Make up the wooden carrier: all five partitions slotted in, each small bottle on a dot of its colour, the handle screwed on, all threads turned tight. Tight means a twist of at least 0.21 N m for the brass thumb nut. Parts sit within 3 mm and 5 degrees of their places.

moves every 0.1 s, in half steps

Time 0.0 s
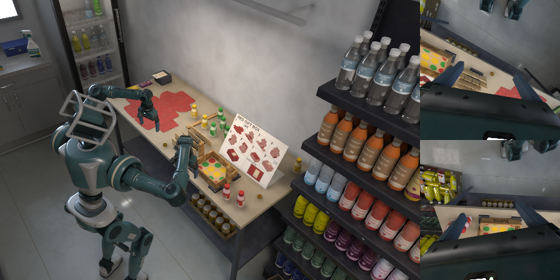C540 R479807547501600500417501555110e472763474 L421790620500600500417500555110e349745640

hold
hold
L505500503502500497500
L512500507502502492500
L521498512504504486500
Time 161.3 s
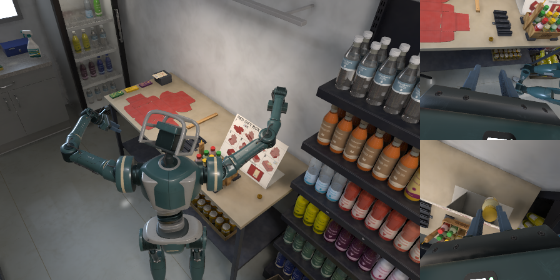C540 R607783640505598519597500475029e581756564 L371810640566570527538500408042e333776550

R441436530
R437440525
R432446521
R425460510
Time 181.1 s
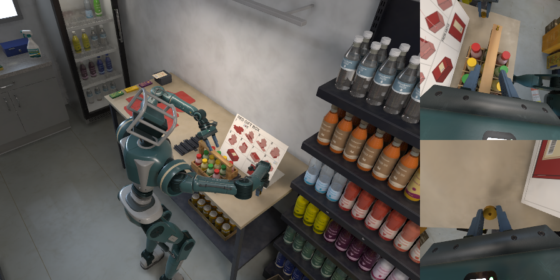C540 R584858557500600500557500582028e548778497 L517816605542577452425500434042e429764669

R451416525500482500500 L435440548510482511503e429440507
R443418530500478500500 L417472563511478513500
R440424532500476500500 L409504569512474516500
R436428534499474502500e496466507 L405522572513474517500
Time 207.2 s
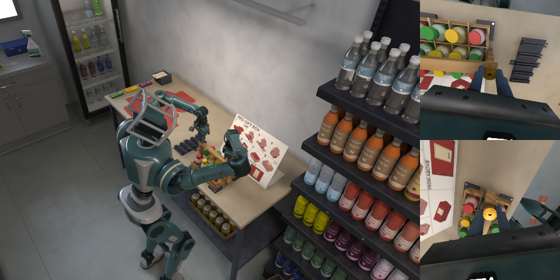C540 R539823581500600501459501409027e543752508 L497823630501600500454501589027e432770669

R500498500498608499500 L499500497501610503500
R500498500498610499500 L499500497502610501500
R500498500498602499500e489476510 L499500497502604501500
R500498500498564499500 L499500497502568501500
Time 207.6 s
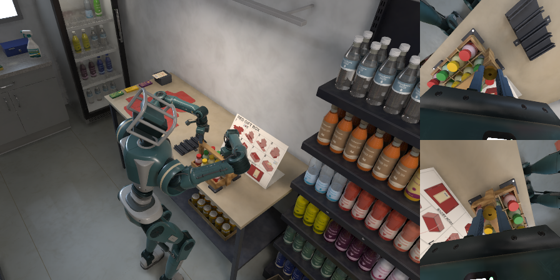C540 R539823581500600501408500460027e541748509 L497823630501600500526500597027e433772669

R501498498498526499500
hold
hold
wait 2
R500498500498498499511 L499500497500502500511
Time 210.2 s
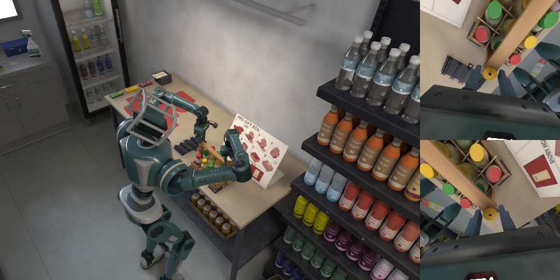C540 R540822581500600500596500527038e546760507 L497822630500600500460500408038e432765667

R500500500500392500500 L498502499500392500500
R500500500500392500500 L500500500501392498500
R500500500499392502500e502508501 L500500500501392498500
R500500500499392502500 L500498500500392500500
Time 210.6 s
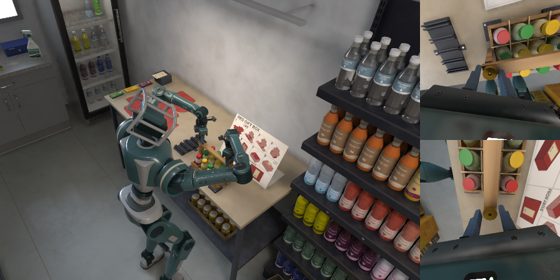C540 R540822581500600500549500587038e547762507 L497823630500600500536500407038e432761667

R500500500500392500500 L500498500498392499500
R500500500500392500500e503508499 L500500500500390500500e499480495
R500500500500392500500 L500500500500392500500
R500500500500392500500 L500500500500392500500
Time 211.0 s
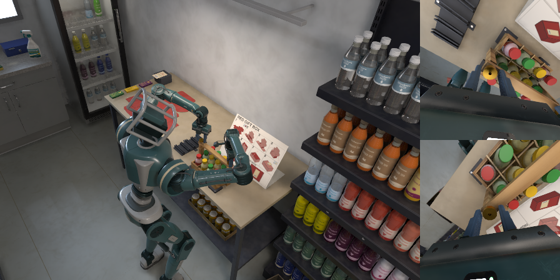C540 R540822581500600500473500596038e547764507 L497823629500600500592500460038e432758666

R500502500500390500500e502508501 L500500500500390500500
R500500500500390500500 L500500500500392500500
R500500500500392500500 L500500500500392500500
R500500500500416500500 L500500500501416498500
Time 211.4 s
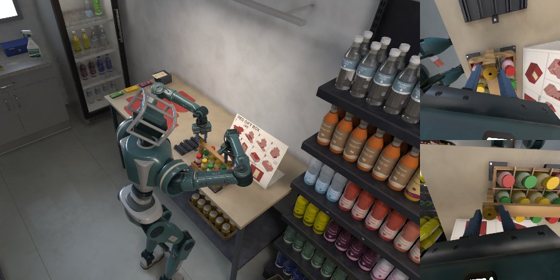C540 R540823581500600500414500550038e548766507 L497823629500600500594500535038e432755664

R500500500500456500500 L500500500500456500500
hold
hold
R500500500500502500462 L500500500500500500462
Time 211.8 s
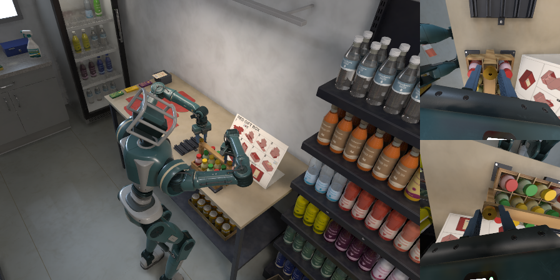C540 R540822581500600500408500540038e548767507 L497823629500600500589500545038e432754664

hold
hold
hold
hold
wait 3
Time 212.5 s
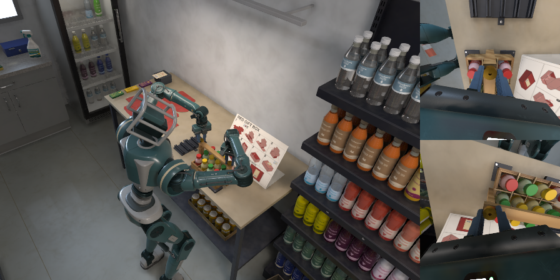C540 R540822581500600500409500541027e548767507 L497823630500600500589500546027e432754664

R500500500500544500500e497490501 L500500500500544500500e499502502
R500500500500586500500 L500500500500588500500
R500500500500606500500 L500500500500608500500
R500500500500608500500 L500500500500608500500
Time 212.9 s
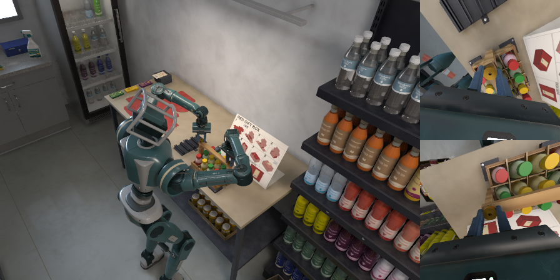C540 R540822581500600500447500585027e547766507 L497823630500600500599500488027e431756665

R499500502500610500500e497488501 L500500500500608500500
R499500502500610500500 L500500500500610500500
R499500502500608500500 L500500500500608500500e502512504
R500500500500608500500 L500500500500608500500
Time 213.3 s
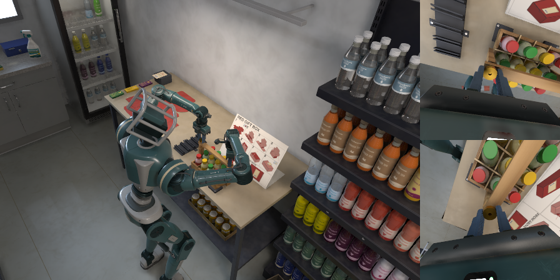C540 R540822581500600500513500599027e547763507 L497823630501600500569499428027e431760666

R500500500500608500500 L501500498502610501500
R500500500500608500500e495486504 L501500498502610501500
R500500500500608500500 L501500498500608500500
R499500502500608500500 L501500498502608501500
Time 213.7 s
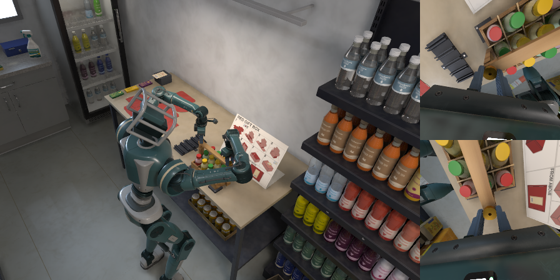C540 R540823581500600500585500553027e546761507 L497823630501600500488500401027e432763667

R499500502500608500500 L501500498502608501500e502506501
R500500500498608499500 L501500498500608500500
R500500500498610499500e495482504 L501500498500610500500
R500500500498610499500 L501500498500610500500
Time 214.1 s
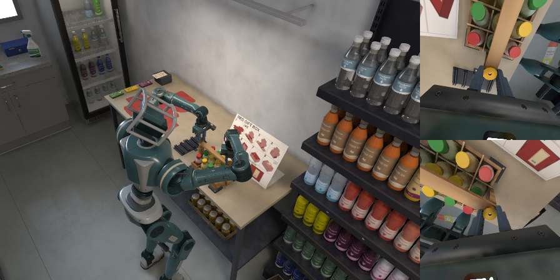C540 R540823581500600500597500477027e546759507 L497823630501600500421500439027e432765668

R500500500498608499500 L499500497500608500500
R500500500498608499500 L499500497500608500500
R500500500498608499500e494482503 L499500497502610501500
R500500500498610499500 L499500497502610501500
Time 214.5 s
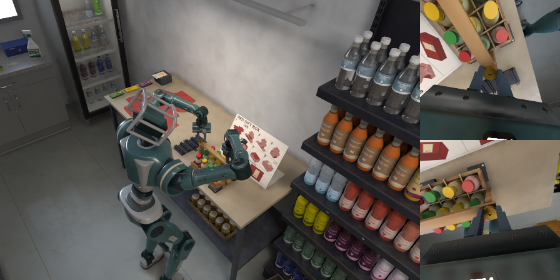C540 R540823581500600500553501415027e545756507 L497823630501600500401501512027e432768668

R500500500498610499500 L499500497500608500500e503504499
R500498500498608499500 L499500497500608500500
R500498500498608499500 L499500497500610500500
R500498500498610499500e492480507 L499500497500610500500
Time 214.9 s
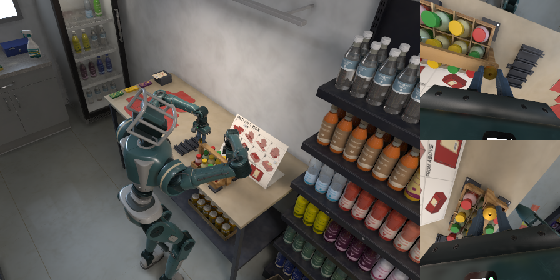C540 R540823581500600501488501401027e544753507 L497823630501600500431501572027e432770669

R500498500498610499500 L499500497500610500500
R500498500498608499500 L499500497500610500500
R500498500498608499500 L499500497502608501500
R500498500498602499500e490478508 L499500497502600501500e503500499
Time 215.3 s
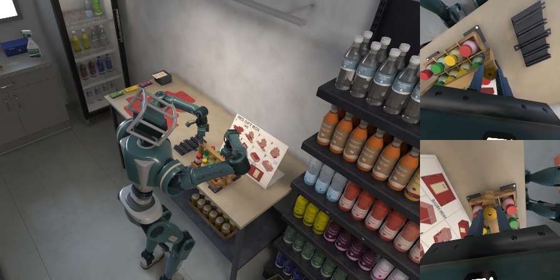C540 R539823581500600501416500447027e542750508 L497823630501600500511500599027e433773669

R500498500498566499500 L499500497502566501500
hold
L499498497502506501500
hold
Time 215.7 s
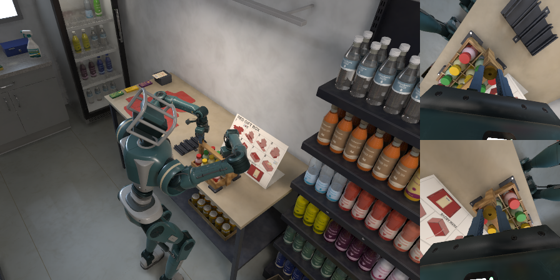C540 R539823581500600501407500464027e541748509 L497823630501600500531500595027e433772669

hold
R500498500498500499511 L499498497500498500511
hold
hold
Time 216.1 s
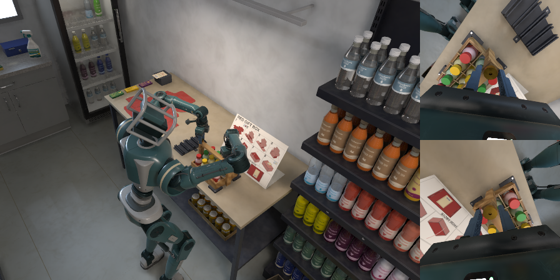C540 R539822581501600500407501464038e541747509 L497822629501600499531500595038e433772669

L500500500502500501500
R501502498499492502500 L499502502502492501500
R501502498499454502500 L500500500500454500500
R500500500500414500500 L500500500500412500500
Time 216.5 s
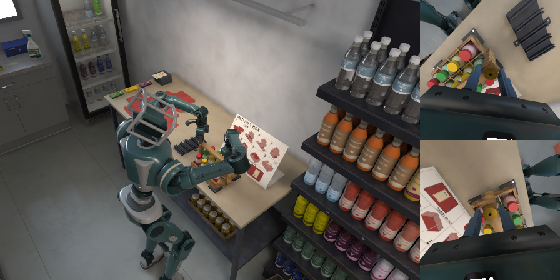C540 R540822581500600500417500445038e542748509 L497823629501600500510500600038e433772669

R500500500500392500500 L500500500500390500500
R500500500500386500500e506516497 L500500500500386500500
R500500500499386502500 L500500500500386500500
R500500500500386500500 L500500500500386500500e499484497
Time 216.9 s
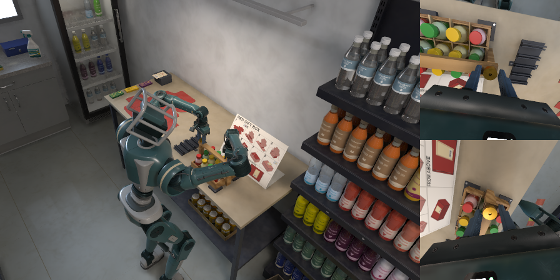C540 R539822581500600500483500401038e543752508 L497823629500600500434500575038e433771668

R500500500500386500500 L500500500500386500500
R500500500500386500500e506514494 L500500500501386498500
R500500500499386502500 L500500500501388498500
R500500500499386502500 L500500500500386500500
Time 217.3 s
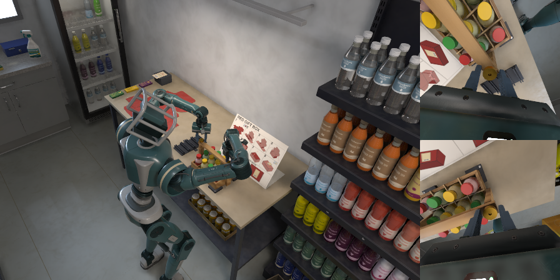C540 R540822581500600500561500421038e545756508 L497823629500600500400500503038e433768668

R500502500500386500500e504512498 L500500500498386499500
R500500500502386501500 L500500500500386500500
R500500500502386501500 L500500500500386500500e497482498
R500500500500388500500 L500500500500386500500
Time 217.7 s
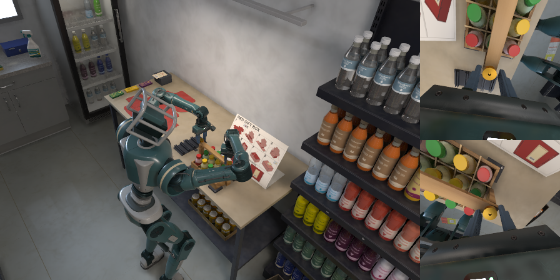C540 R540822581500600500600500491038e546759507 L497823630500600500430500428038e432766668

R500500500500386500500 L500500500501386498500
R500500500499386502500e503510499 L500500500501388498500
R500500500500386500500 L500498500500386500500
R500500500500386500500 L500498500500386500500
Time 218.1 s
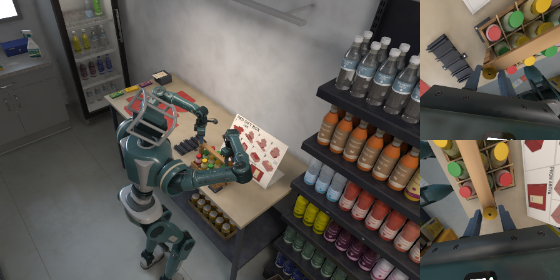C540 R540822581500600500581500559038e546761507 L497823629500600500495500400038e432763667

R500500500500388500500 L500500500500386500500e501482494
R500500500500388500500 L500500500500386500500
R500500500500386500500e502506501 L500500500500386500500
R500500500500386500500 L500500500501388498500
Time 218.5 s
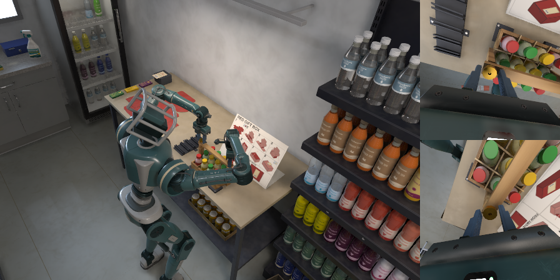C540 R540822581500600500512500599038e547764507 L497823629500600500570500429038e432760666

R499500502500386500500 L499500502501386498500
R500500500499386502500e502508501 L500500500500386500500
R500500500499386502500 L500500500498386499500e498478492
R500500500500392500500 L502500501500392500500
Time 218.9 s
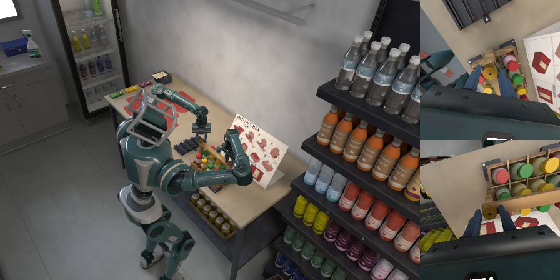C540 R540822581500600500435500576038e547765507 L497823629500600500600500503038e432756665

R500502500500416500500 L500500500500416500500
R500504500500446500500 L500502500500446500500
R500502500500474500500 L500502500500474500500
hold
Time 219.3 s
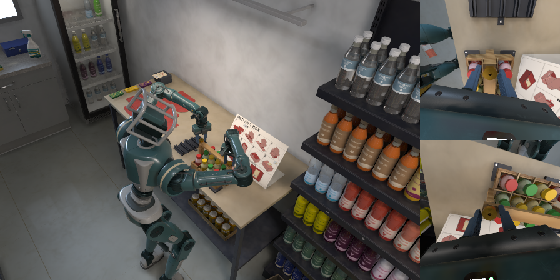C540 R540823581500600500409500540038e548767507 L497823629500600500589500545038e432754664

R500500500
R500500500500500500462 L500500500500500500462
hold
hold
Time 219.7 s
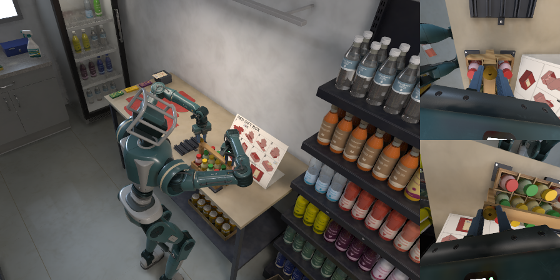C540 R540823581500600500408500540028e548767507 L497823629500600500589500546028e432754664

hold
hold
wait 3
R500500500500544500500 L500500500500544500500
R500500500500590500500e497488501 L500500500500586500500
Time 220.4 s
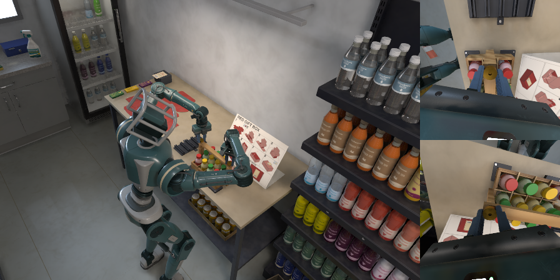C540 R540823581500600500414500550027e548767507 L497823629500600500593500536027e432754664

R500500500500610500500 L500500500500604500500
R500500500500608500500 L500500500500604500500
R500500500500610500500 L500500500500606500500
R500500500500610500500e497488501 L500500500500606500500
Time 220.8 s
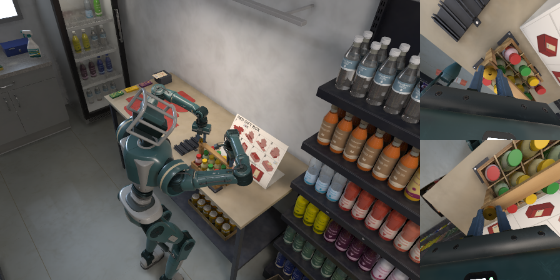C540 R540823581500600500475500597027e547765507 L497823629500600500592500462027e432759666

R499500502498610499500 L500500500500606500500
R499500502498610499500 L500500500500604500500e501510503
R500500500498610499500 L500500500500604500500
R500500500498610499500e496486502 L501500498500606500500
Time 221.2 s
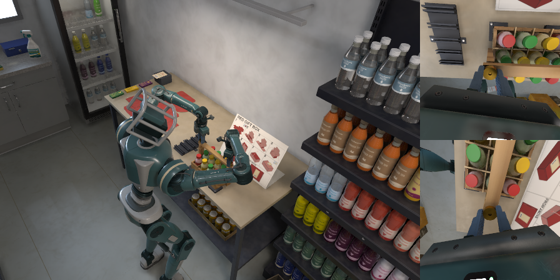C540 R540823581500600500552500586027e547763507 L497823630501600500541499409027e431761667

R500500500498608499500 L501500498502606501500
R499500502498608499500 L501500498502606501500
R499500502498610499500 L501500498502606501500
R499500502498610499500e495484504 L501500498502606501500e504508500
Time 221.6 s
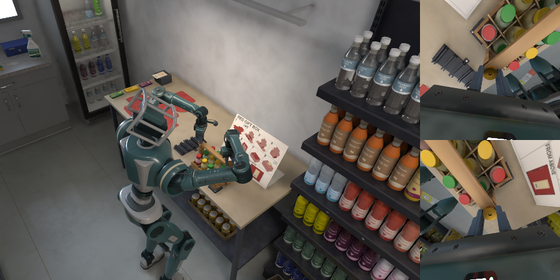C540 R540823581500600500594500533027e546761507 L497823630501600500475500403027e432765668

R500500500500610500500 L501500498502606501500
R500500500500610500500 L501500498500606500500
R500500500498610499500e495484504 L501500498500606500500
R500500500498610499500 L499500497500606500500
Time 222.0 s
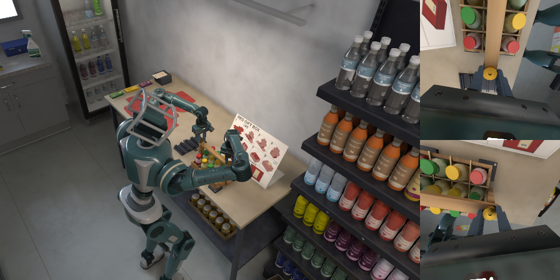C540 R540823581500600500590500456027e545758507 L497823630501600500415500447027e432767668

R500500500498610499500 L499500497502606501500
R500500500498610499500 L499500497502604501500e503502499
R500500500498610499500 L499500497500606500500
R500500500498610499500e493480505 L499500497500606500500
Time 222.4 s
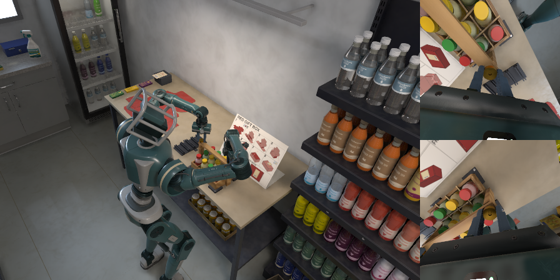C540 R539823581500600501522501402027e544755507 L497823630501600500404501529027e432769668

R500500500498610499500 L499500497500606500500
R500500500498602499500 L499500497500598500500
R500500500498566499500 L499500497500564500500
R500500500498528499500 L499500497500528500500
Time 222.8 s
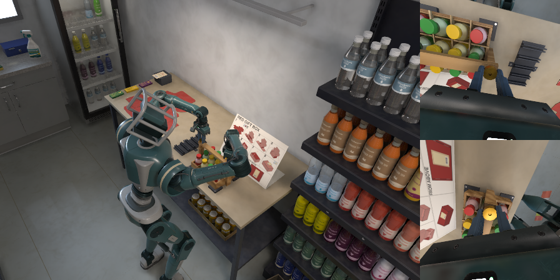C540 R539823581500600500457500410027e543752508 L497823630501600500440501580027e432771669

hold
hold
R500500500500502500511 L499500497500502500511
hold
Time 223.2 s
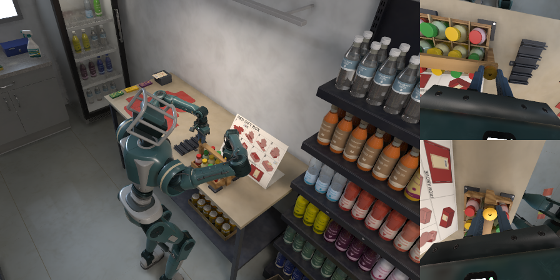C540 R539823581500600500455500411033e543752508 L497823630501600500442501582030e433771669

hold
hold
R500496500 L499496502
R501474498 L497474501
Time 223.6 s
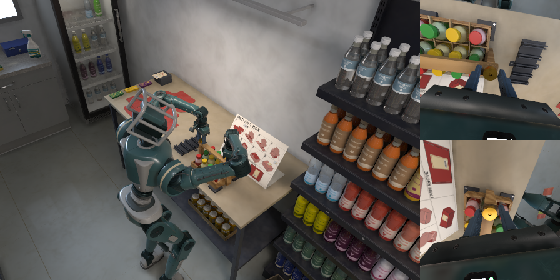C540 R539823581500600500455500411038e543752508 L497823629501600500443501582038e433771669

R500450493500496500512 L493450500500494500512
R496436475500484500500 L468434502500484500500
R492434454500474500500e486482448 L442432503499474502500e454462512
R490438438500468500500 L427438506500468500500e438464515
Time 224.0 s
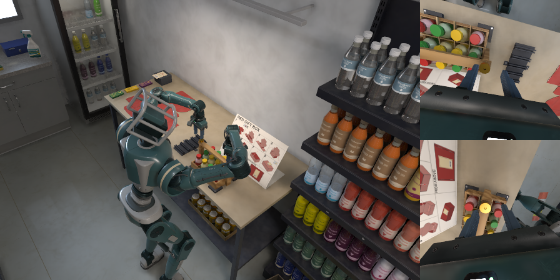C540 R539811576500600501464501407050e541749501 L491811630501600500435501576050e427765670

R490448434500468500500 L423450506500468500500e434472515
R491462444497476501500 L435464504499476502500
R495474458497484501500 L451474504499484502500
R497488477 L473488503
